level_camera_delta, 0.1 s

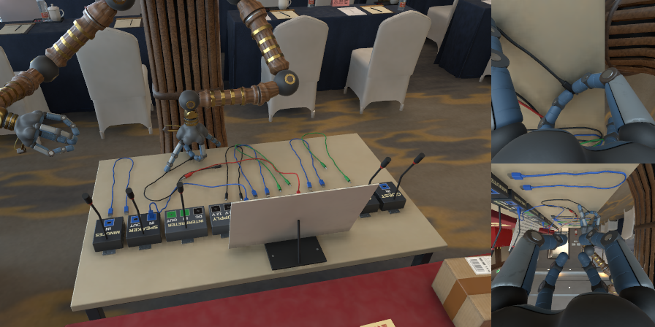R -628 742 1140, 86 48 17, 20 -62 76, 38, tips 0 -29 179, 29 0 179, 0 29 179, -28 0 179. L -223 966 1336, -1 100 0, -70 0 71, 5, tips 0 11 160, 145 0 159, 0 -13 160, -140 0 163. Base. Camera 965, 0 60 80, 100 0 0

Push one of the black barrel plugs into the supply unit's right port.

R500500500500500500501t500500500i500500500m500500500r500500500 L499487498500501500495t500486488i492500507m500522481r508500506 B500500500
